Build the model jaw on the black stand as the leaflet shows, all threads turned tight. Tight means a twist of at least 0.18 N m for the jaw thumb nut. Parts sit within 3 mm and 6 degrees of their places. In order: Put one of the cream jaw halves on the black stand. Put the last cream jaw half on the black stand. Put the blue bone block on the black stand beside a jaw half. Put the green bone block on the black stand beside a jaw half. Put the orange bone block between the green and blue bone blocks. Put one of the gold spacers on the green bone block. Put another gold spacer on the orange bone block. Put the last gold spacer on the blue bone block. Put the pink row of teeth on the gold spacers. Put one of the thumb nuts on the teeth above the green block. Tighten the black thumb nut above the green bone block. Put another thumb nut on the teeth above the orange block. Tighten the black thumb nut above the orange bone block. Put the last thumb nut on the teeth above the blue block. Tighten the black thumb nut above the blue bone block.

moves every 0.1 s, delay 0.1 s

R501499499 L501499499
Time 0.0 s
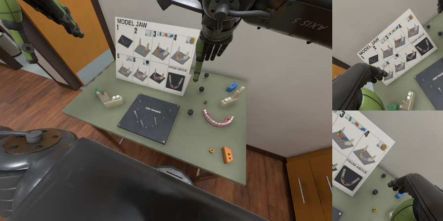C556 R529555330500600499537501593096t515488623i521606624m504606625r487607622l472604602e591519280 L441531316500600501463501407096t515512623i521394624m504394625r487393622l472396602e379522257 E522556

hold
Li501500500r500511501l500502501
Li502500500m501500500r500542494l502524507
Lm502500500r502564467l506554496
Li502500500r503553448l507562468
Lr502526452l504540454
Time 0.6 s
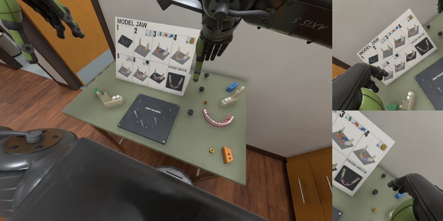C556 R529555330500600499537501593096t515488623i521606624m504606625r487607622l472604602e591519280 L441531316500600501463501407096t515512623i522395624m504394625r487420621l473409608e379522257 E522556

Ll502514464
Lr500500492
Lt500499500i500501500m500501500r500499497l501499493
R506499497500501500500e503496496 L499502503500498500500t500488501i500515501m500512500
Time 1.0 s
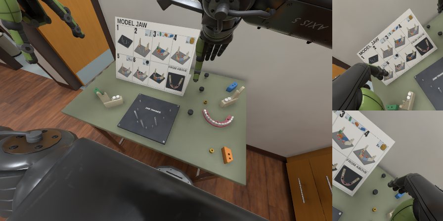C556 R529555330500600499537501593096t515488623i521606624m504606625r487607622l472604602e591519280 L441531316500600501463501407096t515512623i524395624m506394625r490460567l478462564e379522257 E522556

R515498494500502500500e510490489 L494508510500496500500
R528496490500504500500e520490482 L490514518500494500500t500485501i500513500m500512500l500500499
R542494485500506500500 L486519525500491500500t500487500i500511500m500512500
R553494481500508500500 L484521528501489501500t500487500i500512500m500512500
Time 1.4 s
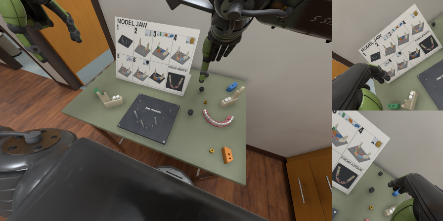C556 R535555328500600499540500591096t515488623i521606624m504606625r487607622l472604602e596516276 L438534321500600500469501405077t515500624i524410625m506406625r490459566l479461560e378523258 E522556

R560493478501509500500e539495459 L483522529501489501500t500487500i500512500m500512500
R564493477500510500500e538494453 L483523529501489501500t500488500i500512500m500512500
R564492476500510500500 L482523529501489500500t500490500i500505500m500512500
R563492477500509500500 L482522529501489500500t500492500i500505500m500505500
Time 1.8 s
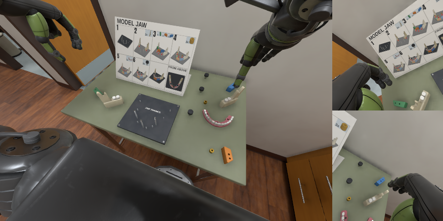C556 R556553320500600500550500586096t515488623i521606624m504606625r487607622l472604602e613515259 L431543332500600500482500402051t515486624i524422625m506418625r490459566l478461559e377525259 E522556

R564493477500509499500 L482523530500489500500t500498500i500503500m500505500
R564493477499510499500 L482523530500489501500t500498500
R564493477499510500500 L483523530501489501500t501490498i499506499m500507498r500500499l501500499
R564493477500510500500 L483523530501489500500t500499500i500501500m500501500r500501500l501500500
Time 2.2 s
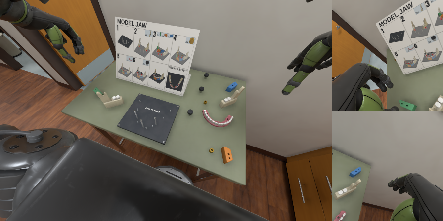C556 R587549309500600500564500577096t515488623i521606624m504606625r487607622l472604602e626521239 L422555347500600500500500400035t515478624i524429625m506428625r490459566l478461559e377526264 E522556

R564493477500510499500e512514458 L482523529501489500500t501488497i499506498m500506498r500500499l501500499
R559493478500509499500 L482522529501489501500t499504501i500498501m501498501r500500501l500500501
R553493480500508500500 L482522530501489501500
R541495485500507500500 L482523530500489500500
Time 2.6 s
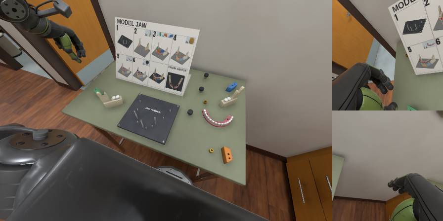C556 R611547300500600500573500568096t515488623i521606624m504606625r487607622l472604602e631528221 L415564358500600501515501401023t516471623i523433624m506432624r490460565l479461559e377528271 E522556

R528497491500505499500 L482523529500489500500
R515498495 L485519525501490500500
L489514519501493501500
L493508511501496501500
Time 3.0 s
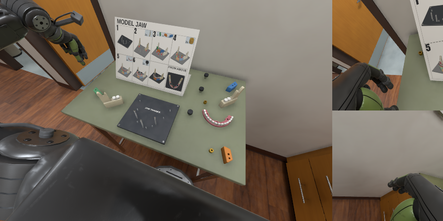C556 R627545295500600500579500562096t515488623i521606624m504606625r487607622l472604602e632531215 L407575372500600501532501405031t515476624i523430626m507430625r490460566l479461560e378535281 E522556

R500499499 L497503504500498500500
hold
hold
hold
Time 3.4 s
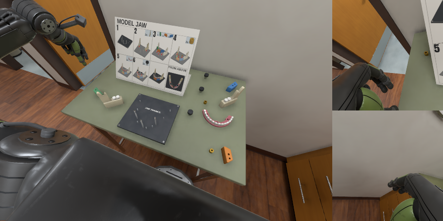C556 R627545295500600500579500562096t515488623i521606624m504606625r487607622l472604602e632531215 L405577375500600501536501407031t515476624i523430626m507430625r490460566l479461560e379538284 E522556

hold
hold
R500499499 L501497499
hold
hold
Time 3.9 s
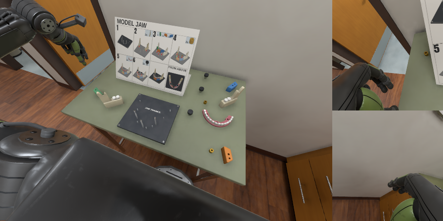C556 R627545295500600500579500562096t515488623i521606624m504606625r487607622l472604602e632531215 L405577375500600501536501407032t515476624i523430626m507430625r490460566l479461560e379538284 E522556

hold
B498496500
B491487500
R502499497 B483475501
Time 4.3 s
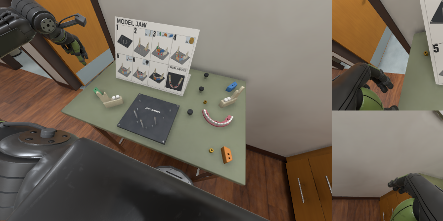C556 R627545294501600500579500562096t515488623i521606624m504606625r487607622l472604602e632531215 L405577375500600500536500407032t515476624i523430626m507430625r490460566l479461560e379538284 E522556

B475464501
B470456501
B467452501
B467452501
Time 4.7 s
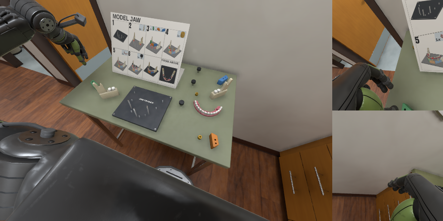C556 R628545293500600500579500562096t515488623i521606624m504606625r487607622l472604602e631532216 L406576374500600501536501407032t515476624i523430626m507430625r490460566l479461560e377538286 E522556

L498502502500500500500 B470457501
B476464501
B483475501
B491487500
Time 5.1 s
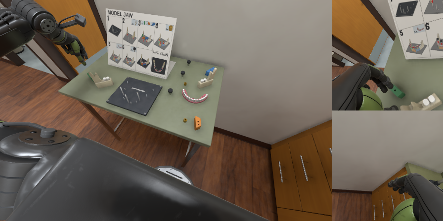C556 R627545295500600500579500562096t515488623i521606624m504606625r487607622l472604602e630531218 L405576375499600501536502407032t515476624i523430626m507430625r490460566l479461560e377538287 E522556

hold
hold
hold
hold
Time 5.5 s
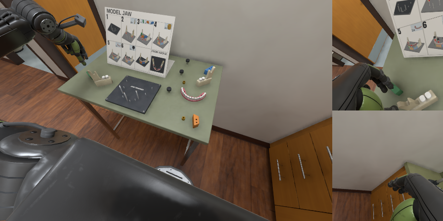C556 R627545295501600500579500562096t515488623i521606624m504606625r487607622l472604602e632531215 L405577375500600501536501407032t515476624i523430626m507430625r490460566l479461560e379538283 E522556

hold
hold
hold
hold
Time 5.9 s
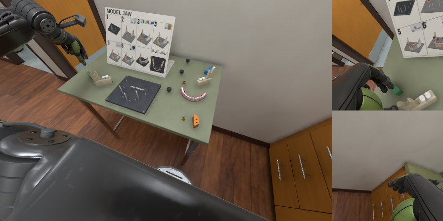C556 R627545294500600500579500562096t515488623i521606624m504606625r487607622l472604602e632531215 L405577375500600501536501407032t515476624i523430626m507430625r490460566l479461560e379538284 E522556

L500501500
L500508500
L500515501
L501518501
